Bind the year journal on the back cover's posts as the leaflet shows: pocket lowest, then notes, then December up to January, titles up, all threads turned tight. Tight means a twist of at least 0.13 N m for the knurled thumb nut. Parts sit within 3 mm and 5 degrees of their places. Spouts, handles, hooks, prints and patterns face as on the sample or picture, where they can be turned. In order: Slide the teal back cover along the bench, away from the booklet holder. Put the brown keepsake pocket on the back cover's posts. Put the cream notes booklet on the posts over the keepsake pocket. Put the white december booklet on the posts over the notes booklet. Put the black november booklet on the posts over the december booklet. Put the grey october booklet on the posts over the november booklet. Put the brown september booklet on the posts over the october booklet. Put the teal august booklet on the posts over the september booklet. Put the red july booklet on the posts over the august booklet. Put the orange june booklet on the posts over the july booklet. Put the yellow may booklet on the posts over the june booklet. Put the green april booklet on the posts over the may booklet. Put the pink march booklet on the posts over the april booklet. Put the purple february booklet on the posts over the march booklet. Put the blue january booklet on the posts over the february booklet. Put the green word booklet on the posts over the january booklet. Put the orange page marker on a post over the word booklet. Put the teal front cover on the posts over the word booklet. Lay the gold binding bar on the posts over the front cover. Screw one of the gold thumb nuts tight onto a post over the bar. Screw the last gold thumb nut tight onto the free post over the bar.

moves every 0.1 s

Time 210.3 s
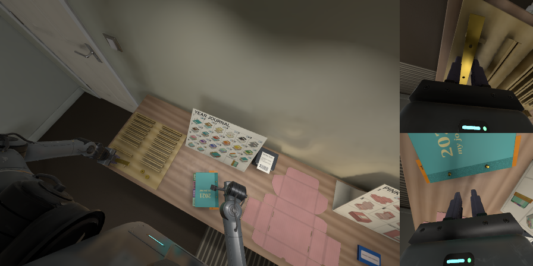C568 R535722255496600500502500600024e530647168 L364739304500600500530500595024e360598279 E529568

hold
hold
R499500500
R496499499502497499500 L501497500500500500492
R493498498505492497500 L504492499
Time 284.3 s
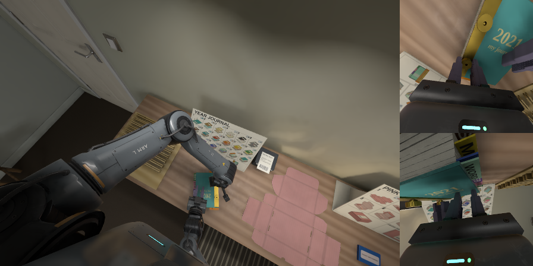C568 R499725261516558580402500520024e529645158 L523725268500600500401500484023e479604300 E529568

L500501500500499500510
hold
hold
L500500499
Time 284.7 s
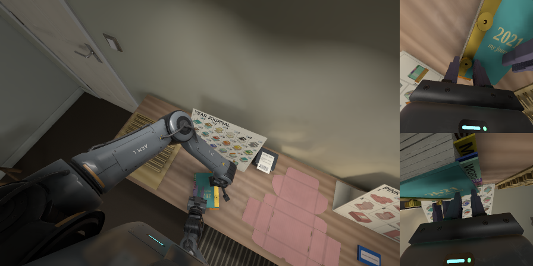C568 R499725261516558580402500520024e529645158 L523725269500600500401500484033e479604300 E529568

L501500498500486500500
R500502500 L501500499500463500500
L500500499500447500500
R500503499 L500500500500443500500
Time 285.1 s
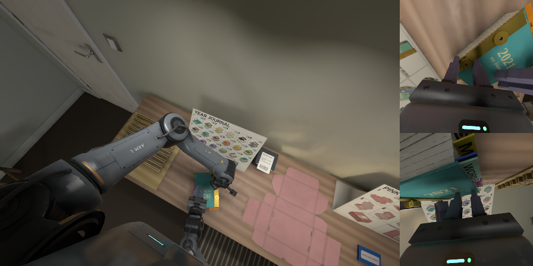C568 R499725261516558580402500520024e529645158 L523725268500600500427500431033e475609300 E529568

R501504499 L500500500500443500500
R501505499 L500500500500442500500
R500506499 L500500500500442500500
R500507498 L500500499500443500500
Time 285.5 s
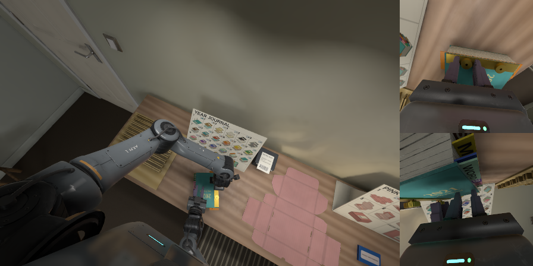C568 R499726261516557581402500520024e529645158 L523725268500600500507500400033e466618299 E529568

R501507498 L500501499500443500500
R501508498 L500501499500442500500
L500500500500442500500
R501508497 L500500500500443500500
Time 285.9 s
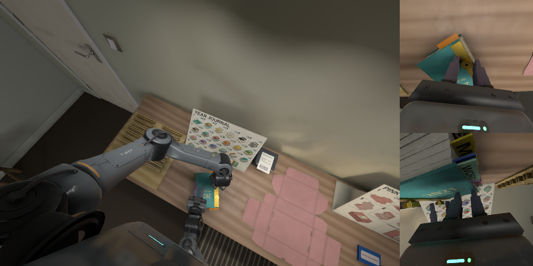C568 R499726261516556581402500520024e529645159 L523725268500600499582500442033e459626294 E529568

L500500499501443500500
L500500499500442500500
L500500499500442500500
L499500500500443501500
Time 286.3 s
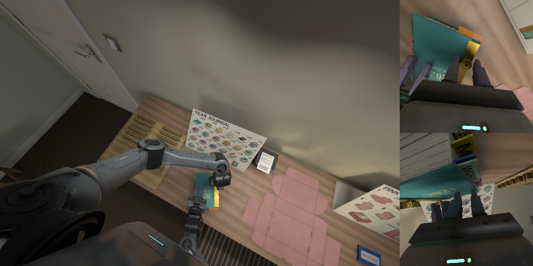C568 R499726261516556581402500520024e529645159 L523725268500600500596500527033e453633287 E529568

L500500499500443500500
L501500499500442500500
L500501499500443500500
L500500499500443500500
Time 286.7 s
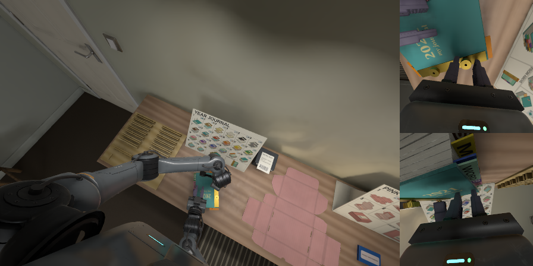C568 R499726261516556581402500520024e529645159 L523725268500600500540500592033e447640277 E529568

L500500499500443500500
L500500499500443500500
L500500499501442500500
L500500499501443500500
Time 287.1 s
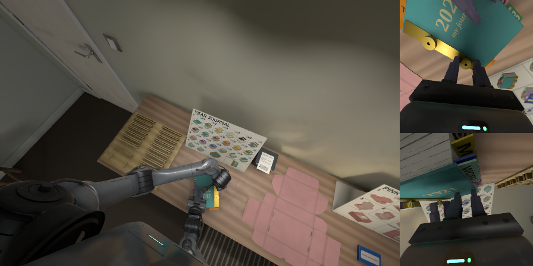C568 R499726261516556581402500520024e529645159 L523725268500600500454500589033e442646264 E529568

L501500499500443500500
L500500500500443500500
L500500500501443500500
L500500499501443500500
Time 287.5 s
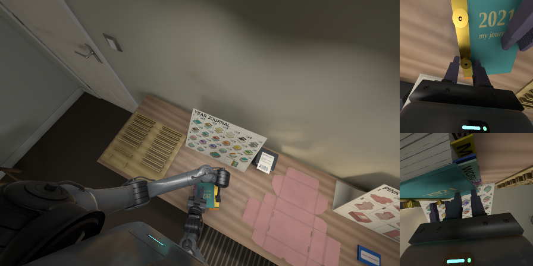C568 R499726261516556581402500520024e529645159 L523725268499600500402499520033e438648253 E529568

L500500499500456500500
L500500499500480499500
hold
L500500500
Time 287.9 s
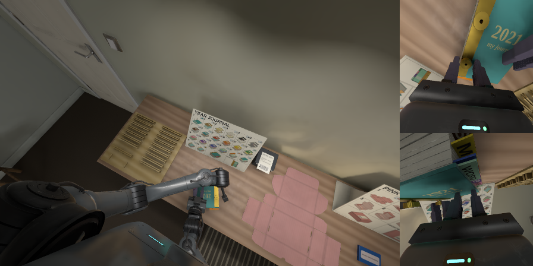C568 R499726261516556581402500520024e529645159 L523725268500600500400500491033e437649249 E529568

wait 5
L500500499500500500495
hold
hold
hold
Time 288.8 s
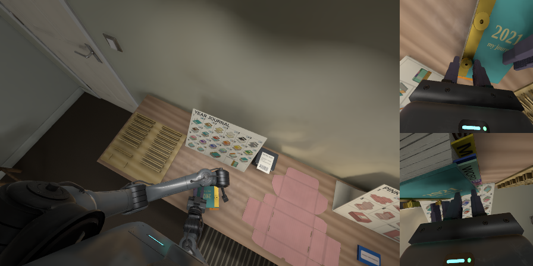C568 R499726261516556581402500520024e529645159 L523725268500600500400500492028e437649249 E529568

hold
L500501499500500500495
hold
L500501499500500500495
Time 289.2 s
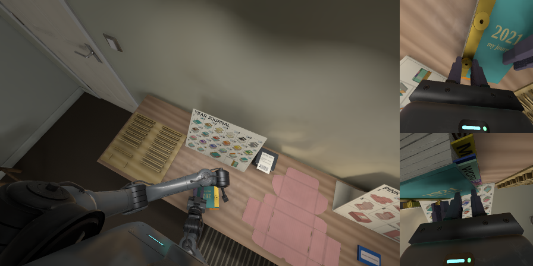C568 R499726261516556581402500520024e529645159 L523725268500600500400500492024e437649249 E529568

hold
hold
L500501499500513500500
L500501499500537500500
L500501499500553500500e505498520
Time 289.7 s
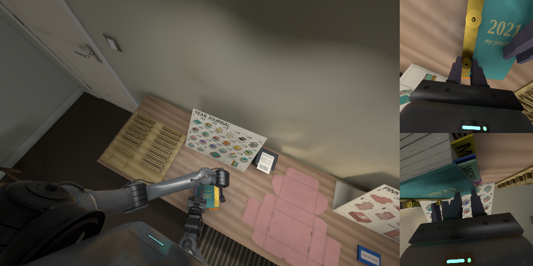C568 R499726261516556581402500520024e529645159 L523725268500600500402500518024e438649251 E529568

L500501499500557500500
L500501499501558500500
L500501499501558500500
L500501499500558500500
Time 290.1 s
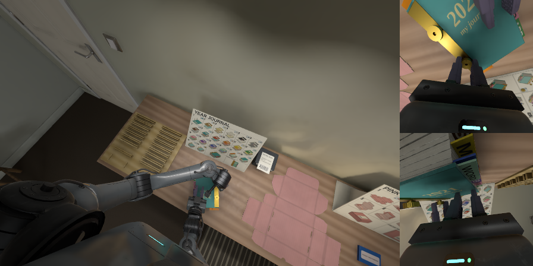C568 R499725261516556581402500520024e529645158 L523725268500600500451500587024e441647261 E529568

L500501499500558500500e512490532
L500501499500558500500
L500501499500558500500
L500501499500558500500
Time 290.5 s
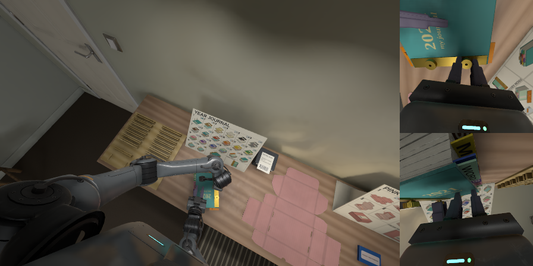C568 R499725261516556581402500520024e529645158 L523725268500600500536500593024e447642274 E529568

L500501499500558500500
L500501500500557500500
L500501500500557500500
L500501500500557499500
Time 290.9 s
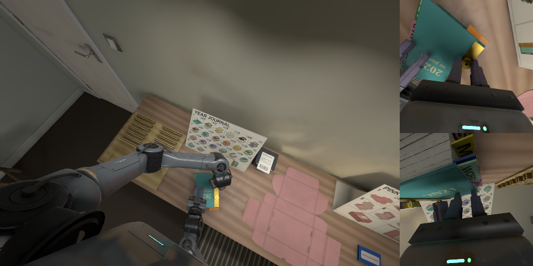C568 R499725261516556581402500520024e529645158 L523725268500600500595500531024e452635285 E529568

L500501500500558499500
L500501500500558500500
L500501500500558500500
L500501500500557499500
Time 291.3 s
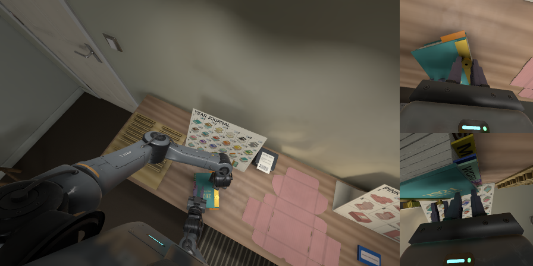C568 R499725261516556581402500520024e529645158 L523725268499600500584500445024e458627293 E529568

L500501500500557499500
L500501500500558499500
L500501499500558499500
L500501499500558500500
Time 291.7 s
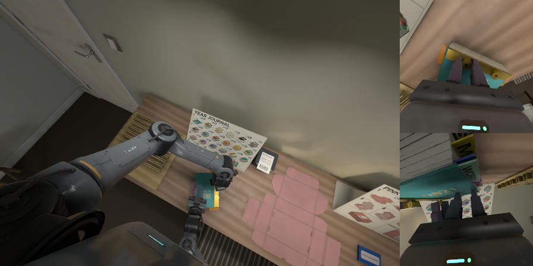C568 R499725261516556581402500520024e529645158 L523725268500600500511500401024e465619298 E529568

L500501499500558500500
L500501499500557500500
L500501499500557500500
L500501499500558500500
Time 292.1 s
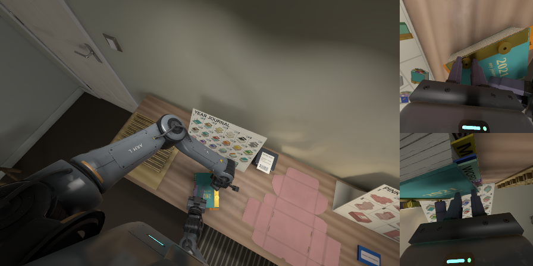C568 R499725261516556581402500520024e529645158 L523725268500600500430500428024e473610300 E529568

L500501499500558500500
L500501499500545500500
L500501499500521500500
hold
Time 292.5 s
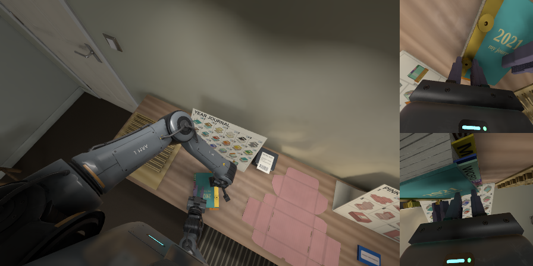C568 R499725261516556581402500520024e529645158 L523725268500600500401500483024e480603300 E529568

hold
L500501499500500500510
hold
hold
hold
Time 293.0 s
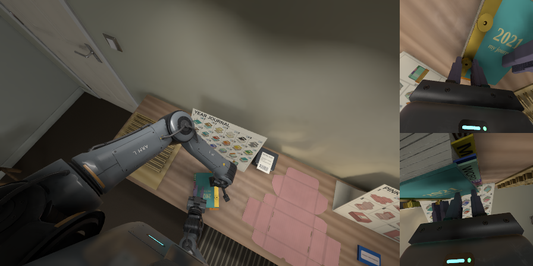C568 R499725261516556581402500520024e529645158 L523725268500600500401500484032e480603300 E529568

hold
hold
L500500498500495500500
L500500499500475500500
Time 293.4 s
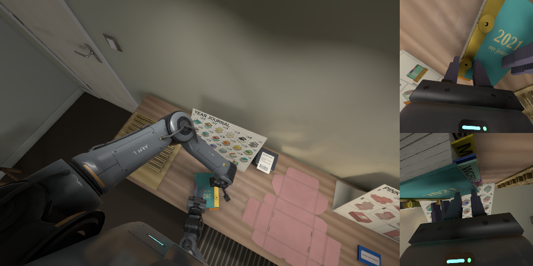C568 R499725261516556581402500520024e529645158 L523725268500600500403500476034e480604300 E529568

L500500499500453500500
L500500499500444500500
L500501499500443500500
L500501500500442500500
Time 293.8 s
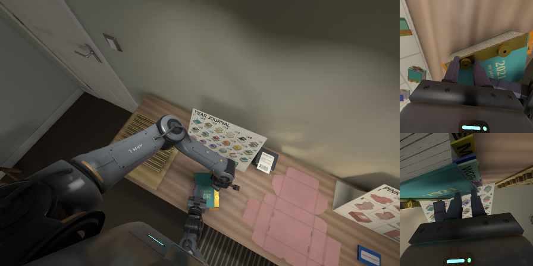C568 R499725261516556581402500520024e529645158 L523725268500600500454500411034e472612300 E529568

L499500500500442500500
L500500500500443500500
L500501499500443500500
L500501499500443500500
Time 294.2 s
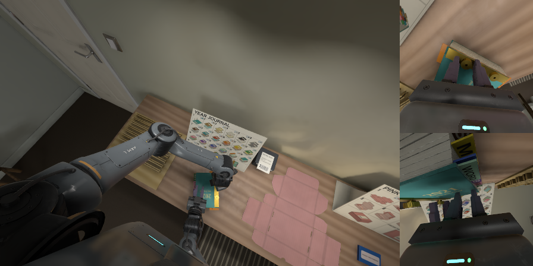C568 R499725261516556581402500520024e529645158 L523725268500600500539500408034e464621297 E529568

L500500499500442500500
L500500500501442500500
L500500499500443500500
L500501499500443500500
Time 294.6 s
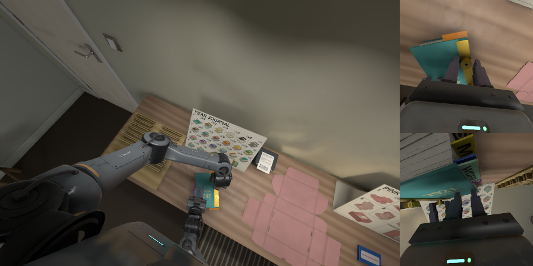C568 R499725261516556581402500520024e529645158 L523725268500600500596500472034e457628292 E529568

L500501500500442500500
L500500499500442500500
L499500499500443500500
L500501499500443500500
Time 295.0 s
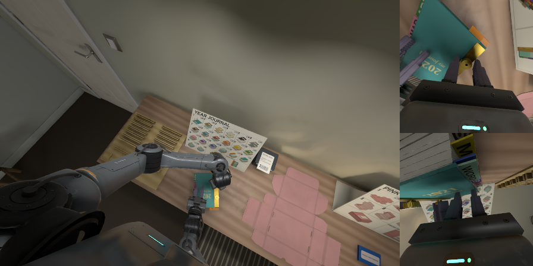C568 R499725261516556581402500520024e529645158 L523725268500600500582500557034e451636284 E529568

L500501499500442500500
L500500499500443500500
L500500499500443500500
L501500499500443500500
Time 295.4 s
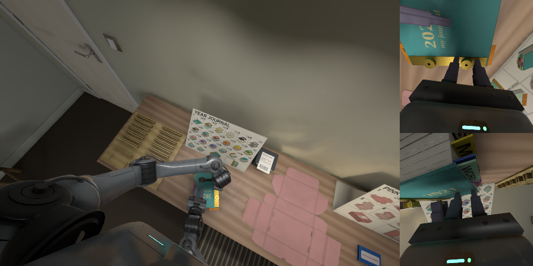C568 R499725261516556581402500520024e529645158 L523725268500600500508500600034e445643272 E529568

L501500499500443500500
L500500500500443500500
L500500500500443500500
L500500499501442500500
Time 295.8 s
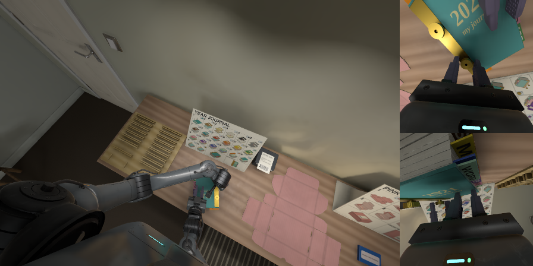C568 R499725261516556581402500520024e529645158 L523725268500600499428500569034e441647259 E529568

L500500499501443500500
L500500499500444500500
L500500500500447500500
L500500499501467500500
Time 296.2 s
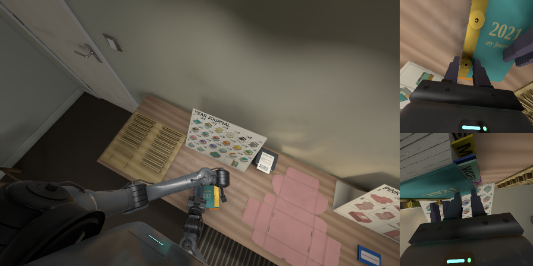C568 R499725261516556581402500520024e529645158 L523725268500600499400500495034e438649250 E529568

hold
hold
hold
L500500500500500500495
hold
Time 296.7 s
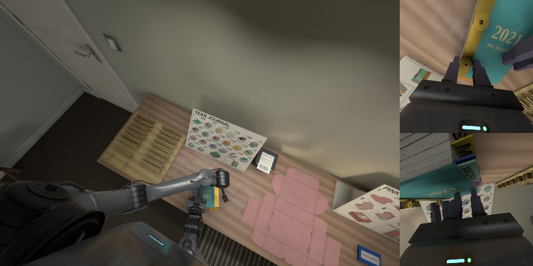C568 R499725261516556581402500520024e529645158 L523725268500600500400500491034e437649249 E529568

hold
L500501499500501500495
L500501499500501500495
L500500499500500500495
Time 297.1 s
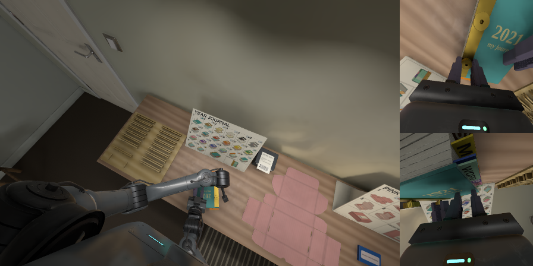C568 R499725261516556581402500520024e529645158 L523725268500600500400500492024e437649250 E529568

hold
L500500499500500500495
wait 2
L500500499500504500500
L500500499500525500500
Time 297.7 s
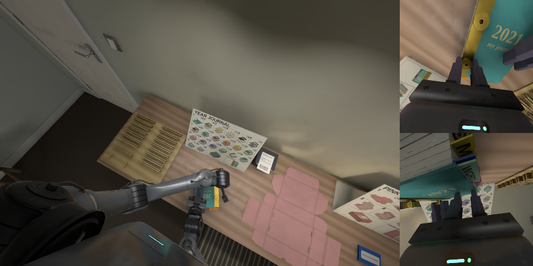C568 R499725261516556581402500520024e529645158 L523725268500600500400500494024e437649250 E529568

L500500499500546500500e504498516
L500500499500555500500
L500500499500558500500
L500500499500558500500
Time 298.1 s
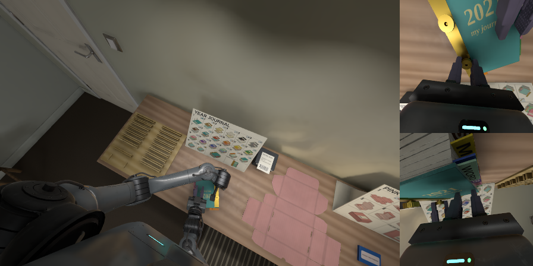C568 R499725261516556581402500520024e529645158 L523725268500600500425500567024e440648257 E529568

L500500499500557500500e511492528
L500500499500558500500
L500500499500558500500
L500500499500557500500
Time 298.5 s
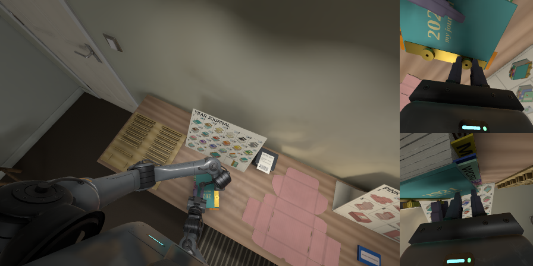C568 R499725261516556581402500520024e529645158 L523725268500600500505500600024e444644270 E529568

L500500499500557500500
L500500499500557500500
L500500499500557500500
L500500499500557500500
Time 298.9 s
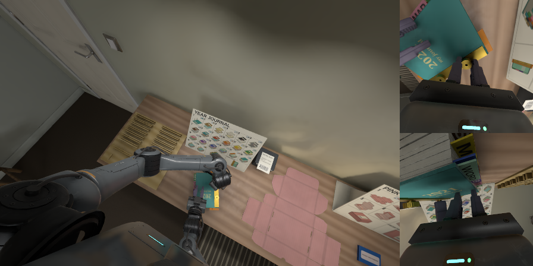C568 R499725261516556581402500520024e529645158 L523725268500600500580500560024e450637282 E529568

L500500499500557500500
L500500500500557500500
L500500500500557500500
L500500499500558500500
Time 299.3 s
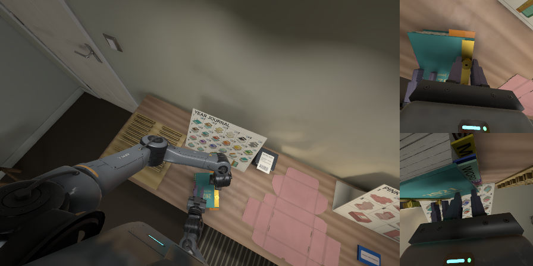C568 R499725261516556581402500520024e529645159 L523726268500600500597500476024e456630291 E529568

L500500499500558500500
L500500499500558500500
L500500499500557500500
L500500499500557500500
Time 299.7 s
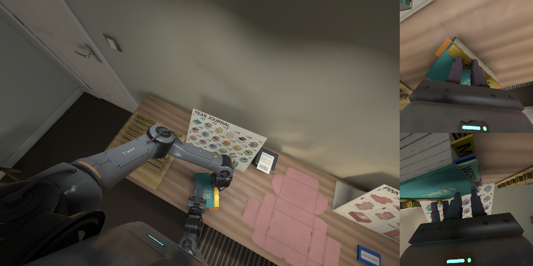C568 R499725261516556581402500520024e529645159 L523726268500600500543500410024e463622297 E529568

L500500499500557500500
L500500499500558500500
L500500499500558500500
L500501499500558500500
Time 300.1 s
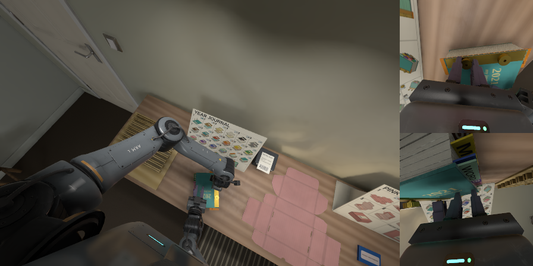C568 R499725261516556581402500520024e529645158 L523726268500600500457500410024e471613299 E529568

L500501499500557500500
L500501499500557500500
L500501499500554500500
L499501499500533500500
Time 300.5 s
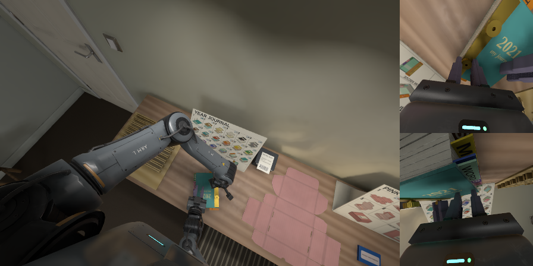C568 R499725261516556581402500520024e529645158 L523726268500600500404500474024e480604300 E529568

L499501499500511500500
hold
hold
L499501499500499500510
hold
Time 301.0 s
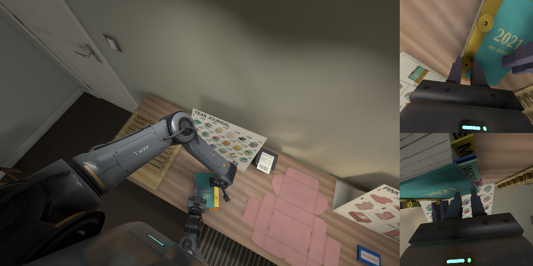C568 R499725261516556581402500520024e529645159 L523726268500600500401500484024e481603299 E529568

hold
L500500499
L501499499500487500500e489510502
L501500499500463500500
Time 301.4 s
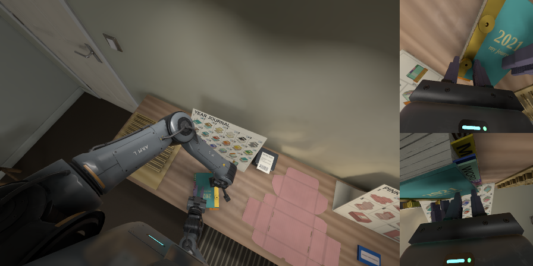C568 R499725261516556581402500520024e529645159 L523725268500600500403500476034e479605300 E529568

L499501500500447500500
L500500500500443500500
L500500500500443500500
L500500499500443500500
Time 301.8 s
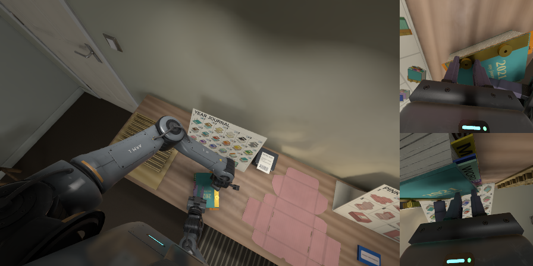C568 R499725261516556581402500520024e529645158 L523726268500600500453500412034e470614299 E529568

L500500499500442500500
L500501500500442500500e480522491
L500501500500442500500
L499500499500443500500
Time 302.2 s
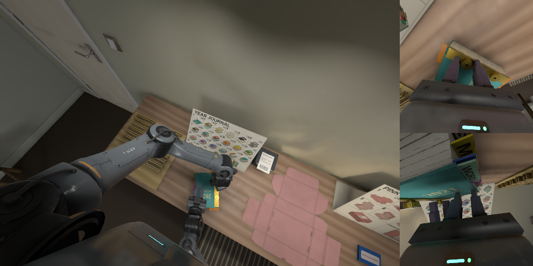C568 R499725261516556581402500520024e529645158 L523726268500600499540500408034e461623296 E529568

L500500499501443500500
L500501499501443500500
L500501499500442500500
L500500500500442500500
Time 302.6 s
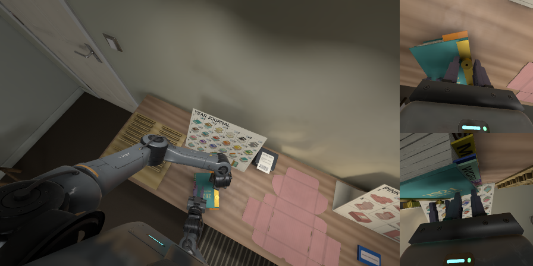C568 R499725261516556581402500520024e529645158 L523726268500600500596500472034e455631290 E529568

L500500499500443500500
L500500499500443500500
L500500499500442500500
L500500499500442500500
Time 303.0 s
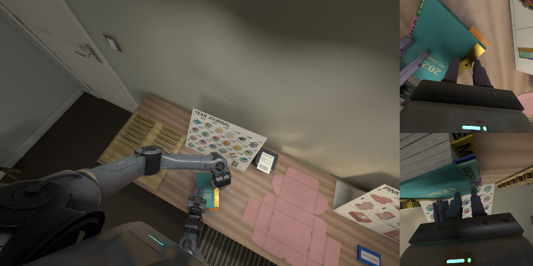C568 R499725261516556581402500520024e529645158 L523725268500600500582500557034e449638281 E529568

L500500499500443500500
L501500499500443500500
L501500499500443500500
L500500499501443500500
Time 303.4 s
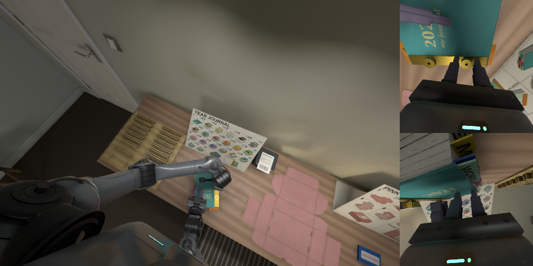C568 R499725261516556581402500520024e529645158 L523725268500600499508501600034e444644268 E529568

L499501500501443500500
L500500499500443500500
L500500499500443500500
L500500499500443500500
